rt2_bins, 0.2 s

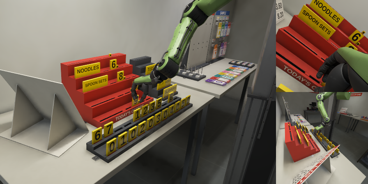R 104 -590 113, -9 -15 -98, -24 -95 17, 18, tips 15 30 124, 24 64 126, 6 63 125, -10 40 66. Base. Camera 1010 -225 526, -86 -35 -36, -40 91 7

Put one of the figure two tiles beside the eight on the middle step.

0 158 146 127 134 136 128 208 128 128 128 128 128 128 128 128 128 128 128 128 128 128 128
